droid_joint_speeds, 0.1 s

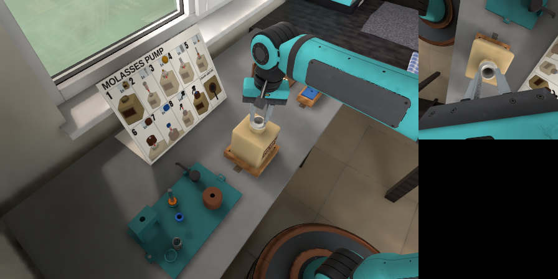R joints 2 -14 112 0 81 43, 511 -18 187, 0 0 -100, 71 71 0, 30. Camera 217 403 725, 47 -38 -79, -63 -78 0

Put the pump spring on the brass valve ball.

[-0.16, -0.04, -0.05, 0.00, 0.09, 0.16, 0.73]
